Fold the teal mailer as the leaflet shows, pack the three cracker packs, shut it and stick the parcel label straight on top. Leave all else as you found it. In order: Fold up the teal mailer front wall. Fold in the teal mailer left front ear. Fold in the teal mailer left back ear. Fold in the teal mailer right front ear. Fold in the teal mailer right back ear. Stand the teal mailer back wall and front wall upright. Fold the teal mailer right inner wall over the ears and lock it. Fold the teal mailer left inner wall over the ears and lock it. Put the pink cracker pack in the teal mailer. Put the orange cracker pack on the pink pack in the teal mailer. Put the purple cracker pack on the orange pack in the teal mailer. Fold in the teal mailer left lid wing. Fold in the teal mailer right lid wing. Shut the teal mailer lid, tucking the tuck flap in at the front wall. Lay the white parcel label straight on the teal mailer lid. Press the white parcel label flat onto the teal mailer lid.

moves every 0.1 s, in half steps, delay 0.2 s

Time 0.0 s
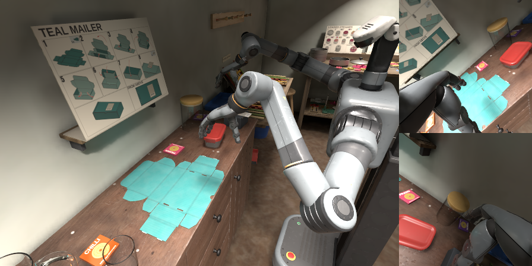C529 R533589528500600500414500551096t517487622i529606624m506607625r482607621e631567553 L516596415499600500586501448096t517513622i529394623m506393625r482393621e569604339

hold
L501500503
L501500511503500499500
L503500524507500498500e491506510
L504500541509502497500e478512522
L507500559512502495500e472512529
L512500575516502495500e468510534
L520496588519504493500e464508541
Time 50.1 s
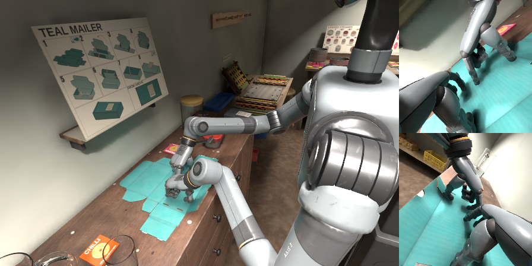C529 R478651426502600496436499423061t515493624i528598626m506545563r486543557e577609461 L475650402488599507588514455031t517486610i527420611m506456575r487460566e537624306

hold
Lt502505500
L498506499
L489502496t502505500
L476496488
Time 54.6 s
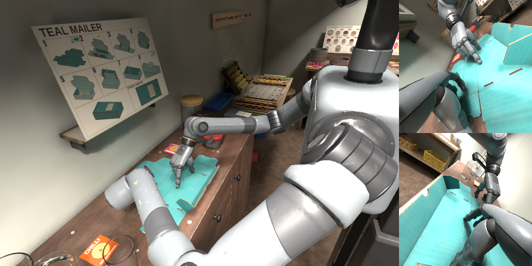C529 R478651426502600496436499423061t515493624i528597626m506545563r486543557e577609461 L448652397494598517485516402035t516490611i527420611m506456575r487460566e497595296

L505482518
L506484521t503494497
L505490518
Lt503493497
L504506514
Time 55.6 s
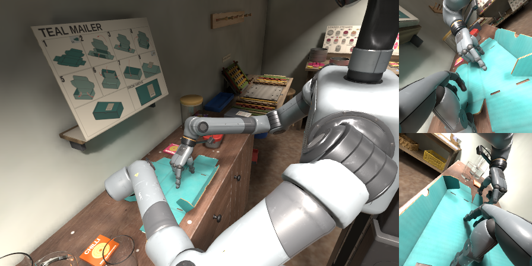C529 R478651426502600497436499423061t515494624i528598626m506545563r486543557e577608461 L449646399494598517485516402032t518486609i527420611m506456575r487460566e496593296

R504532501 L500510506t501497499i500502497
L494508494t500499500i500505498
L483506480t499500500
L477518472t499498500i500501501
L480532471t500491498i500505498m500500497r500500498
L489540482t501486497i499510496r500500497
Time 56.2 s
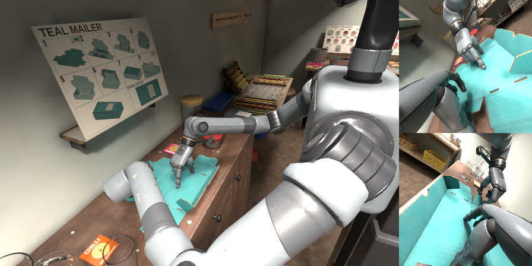C529 R478651426502600496436499423061t515494624i528598626m506545563r486543557e577608461 L448646397494598517485516403029t518485608i527424609m506456575r487460566e496593295

L493538496t500499500i500501500m500500501r500500501
L500524508i500497501m500500502
L503512518
L506504521
L506504521
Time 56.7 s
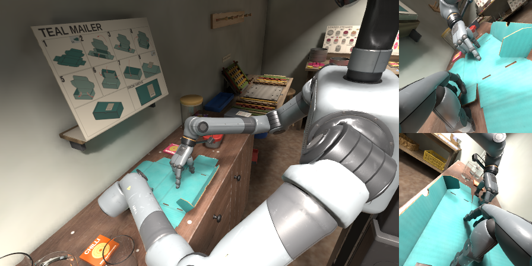C529 R478651426502600497436499423061t515494624i528598626m506545563r486543557e577608461 L446654394495598517485517403020t518479607i526428609m506456575r487460566e497595295

L503502518
L502496515
L502488515
L503480518t500499499
L506478521
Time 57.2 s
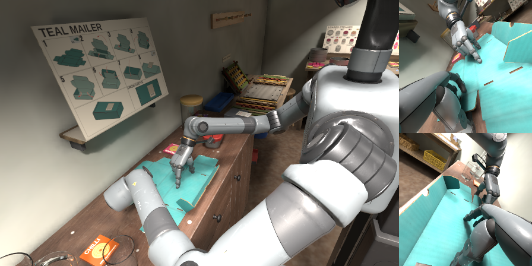C529 R478651426502600496436499423061t515494624i528597626m506545563r486543557e577608461 L448653398494598517485516402025t517482608i526426609m506456575r487460567e497596297

L509480526
L509486530
L511490533
L511496533
L512504535
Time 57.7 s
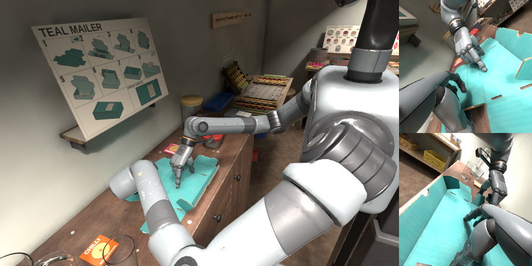C529 R478651426502600497436499423061t515494624i528597626m506545563r486543557e577608461 L450648403494598517485516403024t517482607i526426609m506456575r487460567e496595299

R506532502 L512510535e493502521
L511516533t501500500
L508522528
L505526523
L503526516
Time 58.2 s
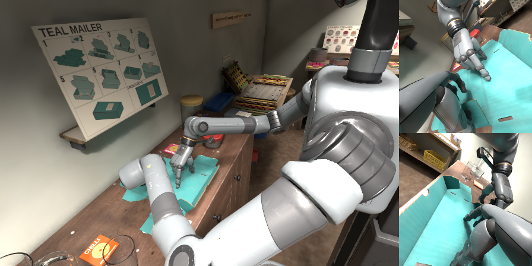C529 R478651426502600497436499423061t515494624i528598626m506545563r486543557e577609461 L455648412494598517485516402024t517481607i526426609m506456575r487460567e495596304

L503524511
L500516506
R506530502 L497510503t500500501
R502512501
R500488500t502517502i499487502
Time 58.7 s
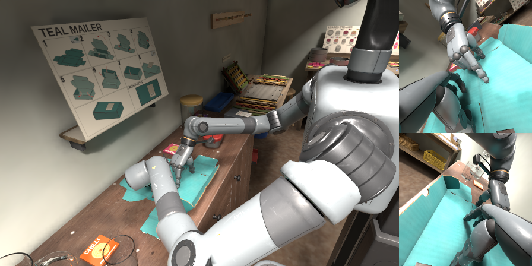C529 R478651426502600497436499423061t515494624i528598626m506545563r486543557e577609461 L457652416494598517485516403024t518481607i526426609m506456575r487460567e496598307

R499462504500500500500t502518502i499485502
R502442507499504502500t501513500i499488500 Lt499500502
R515440511499508504500t501514499i499486499
R526448517499510504500t500483497i502518496m500499509r500497507 L499508502t498501502
R536460524498514506500t500481498i502518497m500499512r500497510 Lt498501502
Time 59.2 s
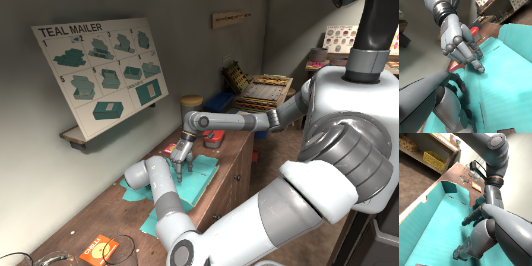C529 R478644427503600497435499424033t517514626i527581628m506545563r486543557e577607463 L456652416495598517485516402023t518481607i526426609m506456575r487460567e495598307

R542468526498516506500t500487498i502515498m500499510 Lt498501502
R543474522498518506500t500508500i500493501m500500502r500500502e560510502
R540480519498522506500t500501500i500498500m500500501r500500501 Lt499503502i500499500
R536492511498526506500t500499498i500499499r500500501 L502502507
R532498506498528506500t500497496 L506492514t499504502i500498500
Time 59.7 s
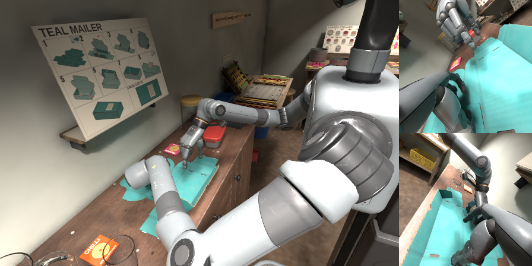C529 R488632432496600495426494433046t517505624i528592626m506544574r487540566e591608467 L456652416495598517485516402024t517481607i526426609m506456575r487460567e495597307

R531504501499530504500t500501494i500498496 L510478520t499504502i500497500
R532506499499534504500t500503498i500496499 L512466521t500503501
R532508498498534506500t500511499i499487500m500500498r500500498 L515460513t500506503i500496503
R533508496498534506500t500502496i500497495m500501500r500501500 L515460507t501504503
R533508496498534506500t500501493i500499493m500500501r500500501 L512462502t501504504i500495506
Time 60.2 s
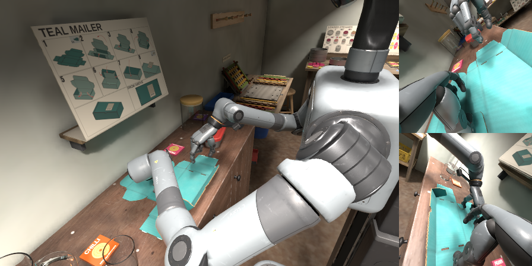C529 R496631434490599496412490454043t517506620i527588623m506544575r487540567e607612462 L458648420495598517485516402030t516486609i527423609m506456575r487460567e495597309

R530510497498534506500t500498494i501503493m500500501r500500501 L513464500t501500502i500497504
R525514500500534506500t500501494i500499493 L514470496499504502500t500501504i500496506
R520520502501534504500t500503500i500496499 L514478494497506503500i500498503
R513524506501534504500t500501498i500499498 L516488490496508505500t500504506i500496506
R508530507501534504500t500503499i500497499 L518494489498510508500t500502503i500499502
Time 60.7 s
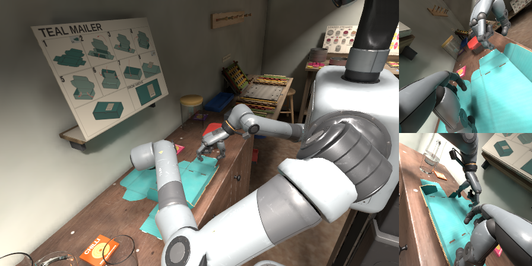C529 R505633434484599498403483485036t517511614i527583617m506544575r487540567e621617449 L462638421494598517485516403037t517491614i527417615m506456575r487460567e494595306

R506532508502534507500t500508498i499492497m500500497r500500497 L519500485498510508500t500505506i500498506
R506532508502534507500t499500500i500501500m500500501r500499500 L517502485498512508500t500503503i500499502
R505532510503532505500t500497499i500503499m500500501r500500501 L517504485495512509500t500505504i500494504
R503530509503532505500 L519502485495512509500t500501502i500498502
R504528508503528505500 L519502485497512510500t500505501i500494501
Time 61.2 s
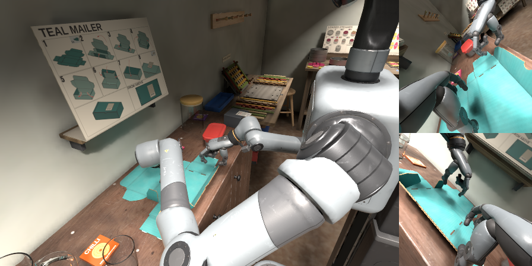C529 R508641436478598505405478520026t517517611i526576613m506544573r487540565e628621432 L467636417489598516474512404046t516496622i527412623m506456575r487460567e494593303

R503524505501520504500t500499500 L517504485497512510500t500501500i500500501
R501516503501512503500 L517508486496510507500t500506500i500494500
L516512488496510507500t500503500i500497500
Rt500499501 L514526490498508506500t500505500i500495500
L509542490499506504500i500497500
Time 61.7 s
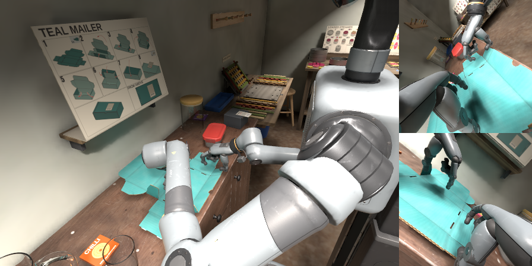C529 R508647438476597511412474540033t517512610i527580612m506544575r487540567e629622419 L471636413482597514464506407053t516501624i528406626m506456575r487460567e494593299

L504550493499504504500
L501550496t501501500
L501540498
L502530501
Rt501500500 L500524500
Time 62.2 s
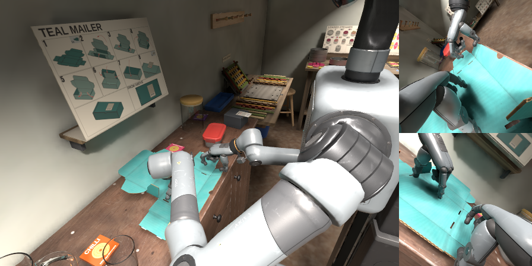C529 R508647438476597511412474540034t517512611i527580612m506544575r487540567e629622419 L473647411478597514459504409061t516506624i528401625m506456575r487460567e497595297

L501528498
R499502504 L500530500
Li500500499
Rt499500500
Li500499499
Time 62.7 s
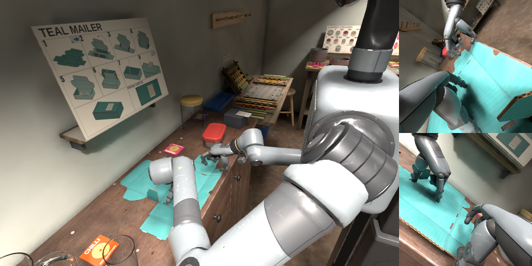C529 R509647438476596511412474540033t518512611i527580612m506544575r487540567e629622419 L474650411478596516459506409062t516507624i528402626m506456575r487460567e498597298

R499502504 L499530497494500500500t501498501
R507496511500502500500
R519490519500504500500 Lt501497500
R528494524t500499500 Li500499500
R528504524498502499500 Li500498500
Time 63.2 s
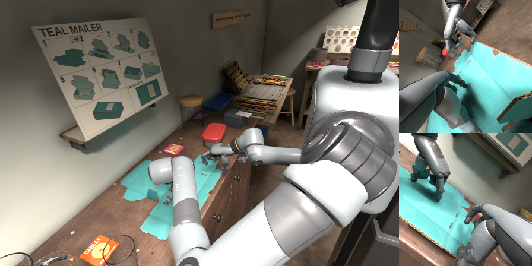C529 R509647438476596511412474540033t517513611i527580612m506544575r487540567e630622419 L474650411478596516459506409062t516508623i528402624m506456575r487460567e498597298

R515518513 Lt501496501
R496528499 Lt501495501
R481524488 Li500498500
R472512481
R479506487 Lt501494502
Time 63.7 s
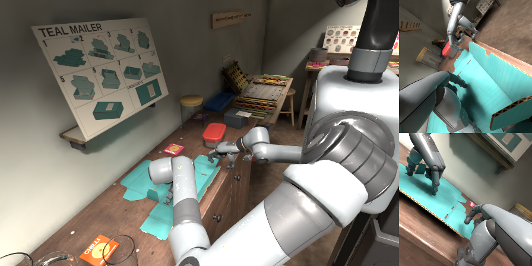C529 R516648442476597511413474542033t517512611i527580612m506544575r487540567e636619418 L474650411478596516459506409063t516508623i528402625m506456575r487460567e498597298

R489504496
Lt502494502
hold
Li500498500
hold
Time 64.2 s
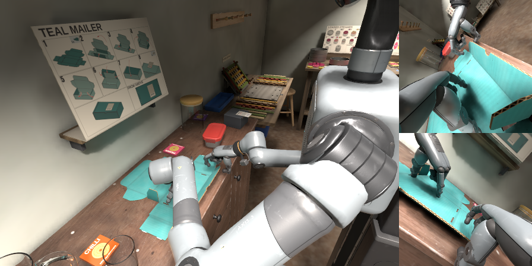C529 R512650438476597511413474542033t517512611i527580612m506544575r487540567e632621417 L474650411478596516459506409062t517507623i528401625m506456575r487460567e498597298

R496504505 Lt502494502
R493506508
hold
Lt501496501i500501500
Lt500492502i499507502m500500498r500500498
Lt500485502i499514502m500500497r500500497
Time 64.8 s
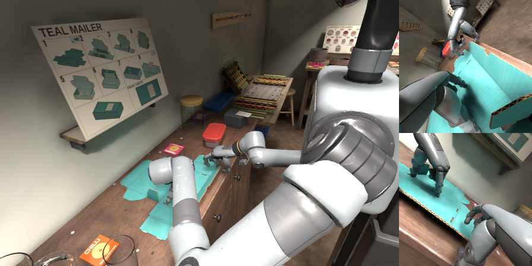C529 R511650439476597511413474542033t517512611i527580612m506544575r487540567e632621417 L474650411478596516459506409061t517506624i528401626m506456575r487460567e498597298

R494502505 Lt501482503i499516502
R482502509 L501532498t501479503i499519502m500500497r500500497
R466502514 L497536495t502483502i499516501m500500497r500500497
R454502521501500498500 L496538492t502488501i499513501m500500497r500500497
R449502524 L496540492t503491501i499510501m500500497r500500497
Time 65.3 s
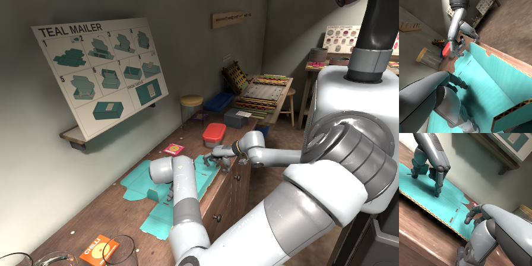C529 R511650439476597511413474543033t517512611i527580612m506544575r487540567e631622418 L474649412478596516459506409055t514502625i528405626m506456572r487460564e498597298

R445502520e449514534 Lt503493501i499509501m500500497r500500497
R443502514499500497500t500501500e448512538 Lt503495501i500507501m500500497
R445504502497500495500e446508533 Lt503497501i500505501m500500497r500499498
R445506489495500494500e445506522 Lt503498501i500504501m500500497r500499498
R449508476496500492500e445504520 Lt503499500i500503500m500499498
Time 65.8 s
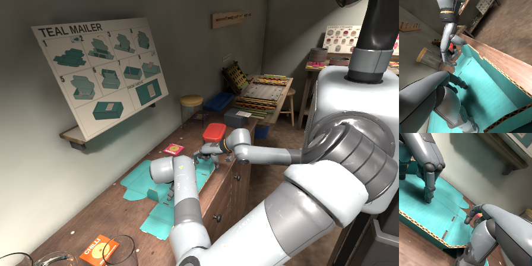C529 R499650444477597512413474542034t517512611i527580612m506544575r487540567e617625425 L474649412478596516459506409052t514500625i528405626m506456567r487460559e498597298

R456508467495500488500t501500500e447502521 Lt503499500r500499499
R464508461495500488500e452500512 Lt503496501i500506501
R471508459497502491500e462500509 Lt503497501i500506501r500499499
R485508460e479498512 Lt503499500i500503500r500499500
R498508468e496500507 Li500503500m500500501
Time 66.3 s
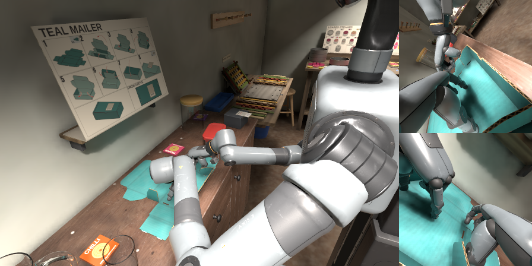C529 R487651437485599507411484543033t517513611i527580612m506544575r487540567e603626430 L474649412478596516459506409053t514500625i528405626m506455564r487458557e498597298

R499506483t501500500 Lt503498500i500504500
R497504495498500499500 Lt503500500i500503500r500500501
Rt501499500 Lt503501500i500501500m500501501r500501502
L496540492t503502500m500501502r500501503
R495504503 Lt503503500i500500501m500501504r500501503
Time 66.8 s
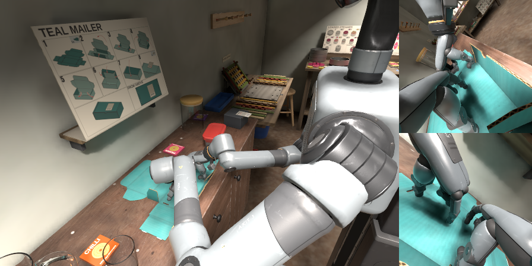C529 R486652430487599507411485544033t517513611i527580612m506544575r487540567e600626432 L474649412478596516459506409054t514500624i528405625m506455565r486457557e498597298

L495540490t503504500i500499500m500500504r500501503
Li500498500m500500504r500501503
L496542492t503505499m500500503r500501503
L496540492m500500503
Lr500500502
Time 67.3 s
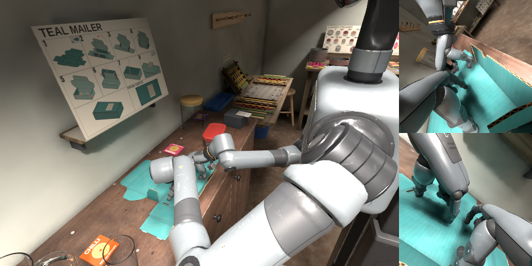C529 R486652430487599506411486544033t518512611i527580612m506544575r487540567e600626432 L474649412478596516458506409054t514500625i528404626m506456569r487459562e498597298

Rt499499500
R494504505
R493500517 Lt503503500m500500501r500500501
R492494531t499500499 Li500498500
R495488542500498500500e501498504
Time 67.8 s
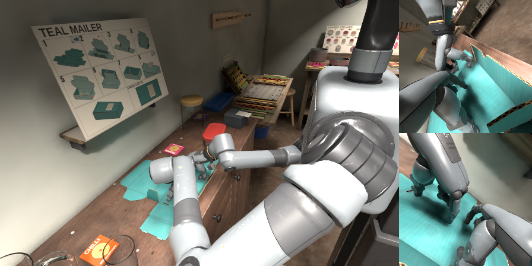C529 R486652430487599506411486544033t517512611i527580612m506544575r487540567e600626432 L474649412478596516458506409056t514502624i528404626m506456572r487459564e498597298

R500484548500496500500
R505480550500492500500 Lt503501500i500501500
R508480553501484498500t501500501 Lt503498500i500503500m500500498r500500498
R508486549501476498500 Li500504500m500500497r500500497
R503490543500470500500 Lm500500497
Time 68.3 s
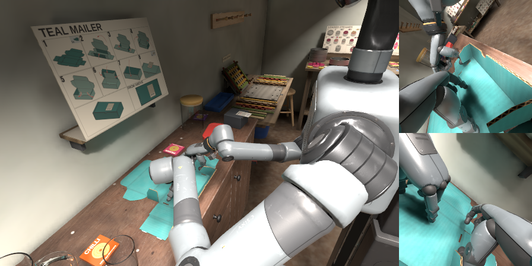C529 R487647440487599506410485541033t517512610i527580612m506544575r487540567e602625435 L474649411478596516458506409055t514502625i528404626m506456573r487459565e498597298

R496496532500466500500 Lt503499501i500502501m500500497r500500497
R488500524501464503500 Lt503500500i500501500r500499498
R484504518501464503500 Lt503501500m500500499
R480506517501464503500 Li500499500m500500501r500500501
R479508514503462503500 Lt503502500m500500502r500501502
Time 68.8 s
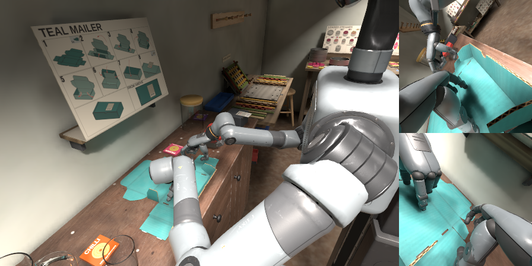C529 R488644449485599504403485516033t518512611i527580612m506544575r487540567e606620449 L474649412478596517458506409055t514502624i528404626m506456569r487459561e498597298

R479508512503462503500 Li500499500r500501503
R478508510501464503500 Lm500500502
R477510512501464503500 Lt503503500m500500502r500500502
R477510512502464501500 Lm500500502
R478510510502464501500 Li500498500r500500501
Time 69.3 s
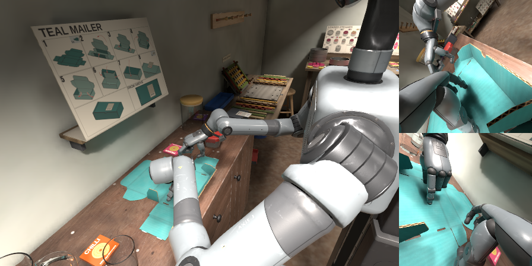C529 R484645452481598501404482481033t518512611i527580612m506544575r487540567e603612462 L474649412478596516458506409056t514502624i528404626m506456571r487460563e498597298

R479512508502464501500 Lm500500501r500500501
R479514508503464499500 Li500499500
R479514508503464499500 Lt503501500i500501500
R479514506501466498500 Lt503498500i500503500m500500498r500500498
R481512507501472498500 Lm500500497r500500497
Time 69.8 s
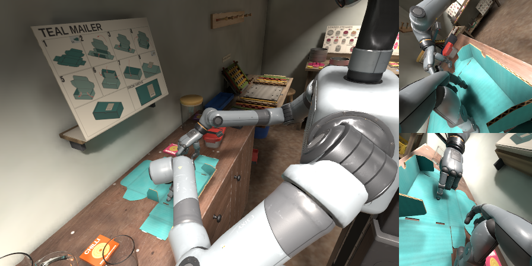C529 R478647454480598497418482446033t518512611i527580612m506544575r487540567e595604472 L474649411478596517458506409056t514502625i528404626m506456573r487460565e498597298

R482510503501478498500 Lt503499500m500500497
R489508501501486498500 Lt503500500i500501500m500500497r500499498
R493506502 Lm500500499
Lt503501500i500500501r500500501
Lm500500502
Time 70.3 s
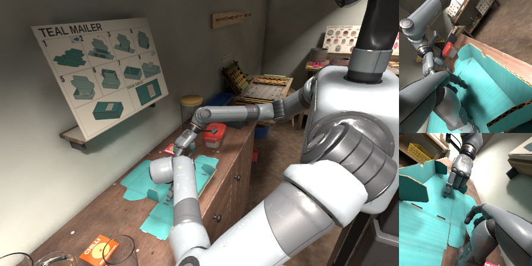C529 R475649454482598494433483428033t518512611i527580612m506544575r487540567e586600473 L474649412478596516458506409057t514503624i528404625m506456570r487459562e498597298

Lt503502500i500499500
Lm500500503r500500501
R495506503 Lr500500502
R495508503
Lm500500501
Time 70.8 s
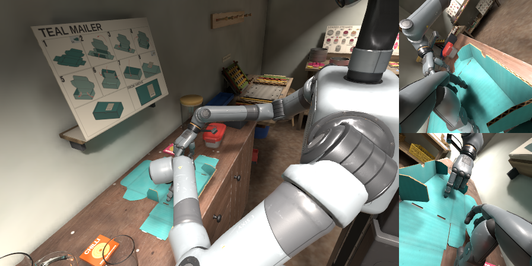C529 R475649454482598494433483428033t518512611i527580612m506544575r487540567e585600473 L474649411478596517458506409056t514503624i528404626m506456571r487459563e498597298

hold
hold
R495512503 Lm500500501
R493520502 Li500498500r500500501
R494524500
R494522500499498497500 Lt503503500
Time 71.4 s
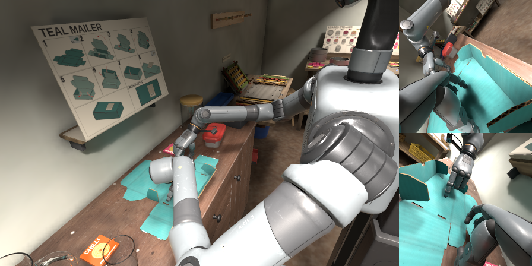C529 R475650454482598494433483428033t518512611i527580612m506544575r487540567e585600473 L474649412478596516458506409056t514503624i528404625m506456573r487459565e498597298

R491516495
R488508490
R488508486500500500500t499500500 Lt503501500i500499500
R488508486 Lt503498500i500502500m500500498r500500499
R489508488 Lt503497500i500503500m500500497r500500497
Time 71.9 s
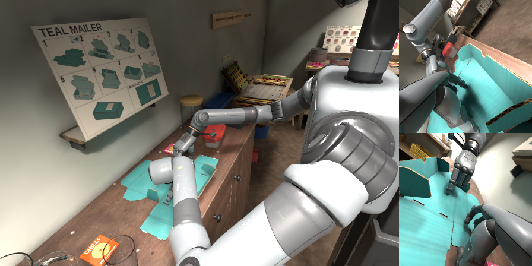C529 R474653453483598493433484428033t517512610i527580612m506544575r487540567e583601472 L474649411478596517458506409057t514503624i528404626m506456574r487459566e498597298

R490506491 Lm500500497
R490498493t501502500 Lt503497501m500500497r500500497
R492488493t501503500 Lt503498501i500501500
R490480493t502504499 Li500500501m500500499
R488478490 Lt503499500i500499500m500500501r500500501
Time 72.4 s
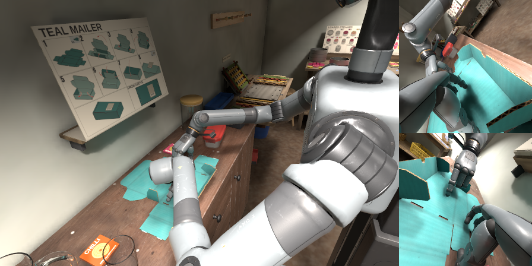C529 R474653452483598494433484427036t516510611i527580612m506544575r487540567e583601472 L474649412478596517458506409058t514505623i528404625m506456570r487459563e498597298

R487480488t502505498 Lm500500502
R488484486 Lt503500500r500500502
Rt502506498 Li500499500m500500502
R488502490t503506498 Lt503500501r500500502
Rt503506498 Lm500500502
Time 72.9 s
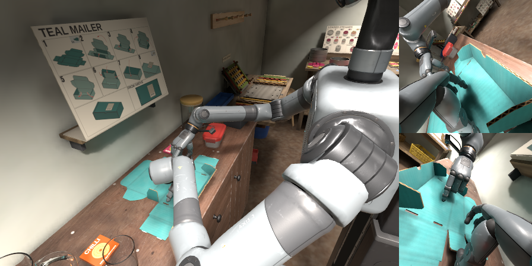C529 R473647451483598495433484427035t516510612i527580612m506544575r487540567e583600473 L474649412478596517458506409058t514505623i528404625m506456571r487459563e498597298

R490506491t502506498 Li500498500
Rt502506498 Lt503501500
Rt502506498
Lt503499500i500499500
Lt503498501i500501500m500500498r500500499
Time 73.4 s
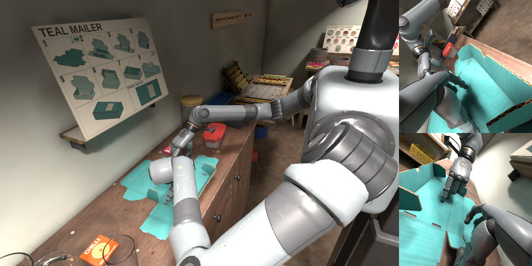C529 R473646451483598495433485427034t517512610i527580612m506544575r487540567e583600473 L474649412478596517458507409057t514504624i528404626m506456573r487459565e498597298

Lr500500498
Rt501503501 Lm500500497
R493510496t501503500i500499499 Li500502500r500500498
R498508508t500501500i500495497 L497538495m500500498
R502506526 Lt503498500r500500498
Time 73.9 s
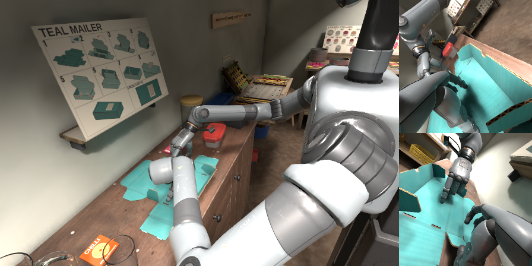C529 R472646450483598494433484427032t518514609i527580612m506544575r487540567e583600473 L474649411478596517458507409057t514504624i528404626m506456571r487459563e498597298

R508514536t499500500i499496498
R510530535t499504499i500498499r500500499 Lt503499500i500501500
R505540525t500509498i500494498m500500497r500500497 Lt503500500i500501500m500500501r500500501
R498538512t500501499i500499500m500500499r500500499 Lr500500502
R494530500t500501499i500498500r500500501 Lt503500500i500500501m500500502
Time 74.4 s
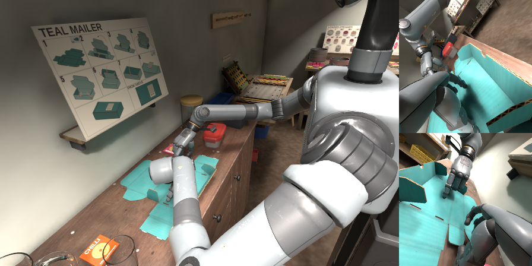C529 R475649455483598494433484427028t517515609i527575609m506544575r487540567e585600473 L474649411478596516458506409058t514504624i528403625m506456569r487459561e498597298

R490516491t500498500i500502501m500500502 Lt503501500m500500502r500500502
R488506486 Li500499500m500500502
R486504483 Lr500500502
R488502486 Lm500500501
R488498490 Lm500500501
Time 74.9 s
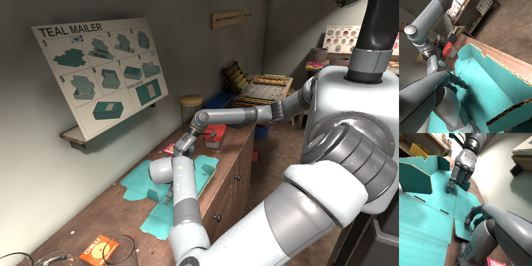C529 R474654455483598494433483427023t517518607i526573609m506544575r487540567e584601472 L474649411478596517458506409058t514504624i528404626m506456572r487459564e498597298

R488490490
R488482486 Lm500500501
R486478483
R483480480 L498538493
R481484475t500501500
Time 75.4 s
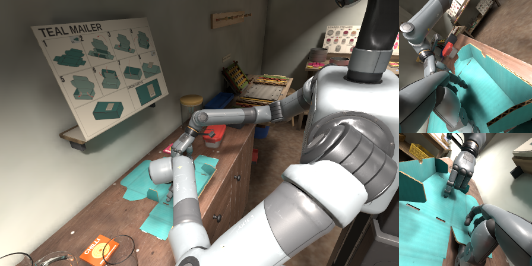C529 R472652451483598494433484428024t517518607i526574609m506544575r487540567e582601471 L474649412478596517458506409058t514505623i528404625m506456573r487459565e498597298

R482488471
R480494471
R480502471 Lr500500501
R480508471
R482516471
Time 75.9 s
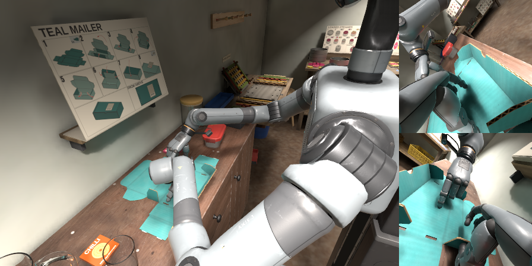C529 R469646443483598494433484428024t517518608i526574609m506544575r487540567e579601470 L474649411478596517458506409058t514504624i528403625m506456573r487459565e498597298

R483522476t500501500
R485524481
R488524486
R490526491
R493520496
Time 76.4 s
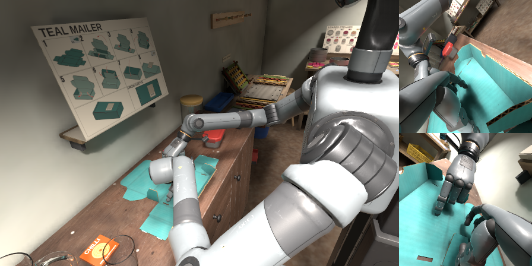C529 R465649436483598494433484427024t517518608i526574609m506544575r487540567e575603467 L474649411478596517458506409058t514504624i528403625m506456573r487459566e498597298

R494512498
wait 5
Rt500500501
hold
hold
Rt501500500
hold
R498498508501500496500
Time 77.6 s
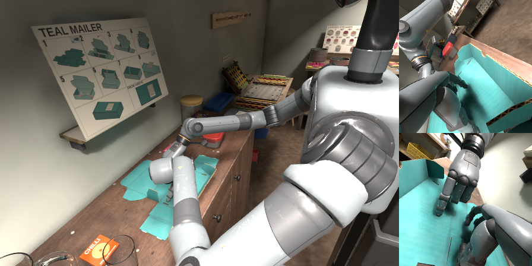C529 R464652434483598494433484427023t517519608i526574609m506544575r487540567e574604465 L474649411478596517458506409058t514504624i528403625m506456573r487459566e498597298

R499482516506502494500
R502472528506502494500
R508476536
R513486540t500501500i500499500
R516498541
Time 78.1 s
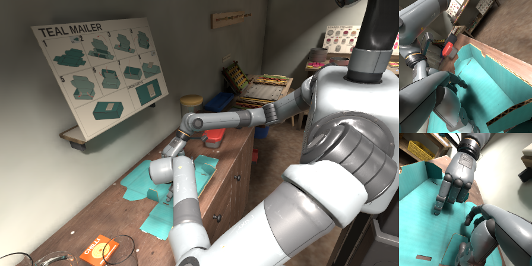C529 R465648437486599497432488428023t518519607i526574609m506544575r487540567e574602467 L474649411478596516458506409058t514504624i528403625m506456573r487459566e498597298

R511504533501498498500
R504506520503496497500t500505499i500496499m500500498r500500499
R499504510504494495500t500502500i500497500m500500499r500499500
R500506506504492495500t499504500i499495500m500500501r500499500
R500506508503492497500i499496501m500500501r500500501
